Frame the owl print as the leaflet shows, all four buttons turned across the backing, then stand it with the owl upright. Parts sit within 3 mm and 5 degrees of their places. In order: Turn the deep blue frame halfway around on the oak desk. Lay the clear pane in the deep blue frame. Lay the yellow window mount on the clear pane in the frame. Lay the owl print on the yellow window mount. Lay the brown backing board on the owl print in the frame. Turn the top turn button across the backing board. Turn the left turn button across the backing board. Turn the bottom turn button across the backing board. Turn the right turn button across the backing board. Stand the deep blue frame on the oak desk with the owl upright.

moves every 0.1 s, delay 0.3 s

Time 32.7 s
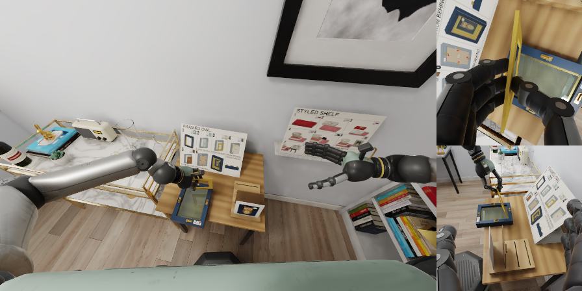C548 R578606319411535528528493596126t500425645i523574647m500574647r477574647e637586222 L466662334531588536508536407000t500509644i523493646m500493647r477493646e375587281

L497500499
hold
hold
L500502500500499499500
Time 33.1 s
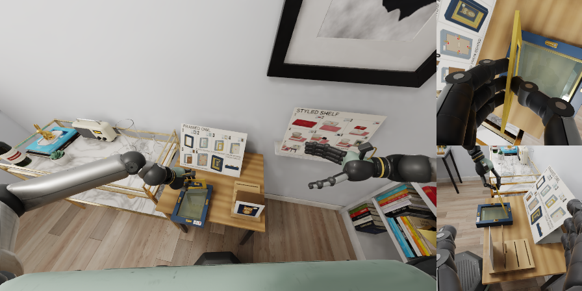C548 R578606319411535528528493596126t500425645i523574647m500574647r477574647e637586222 L463663335531588536508536407000t500509644i523493646m500493647r477493646e372586278

L500506501
L500510501
L501511502501500499500
L500512501
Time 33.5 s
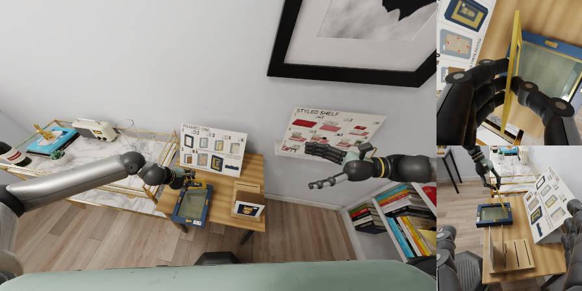C548 R578606319411535528528493596126t500425645i523574647m500574647r477574647e637586222 L462664335531588536509535407000t500509644i523493646m500493647r477493646e373587278

L499510501500502500500
L498506504500506500500
L497503508501509500500
L497501510501512500500
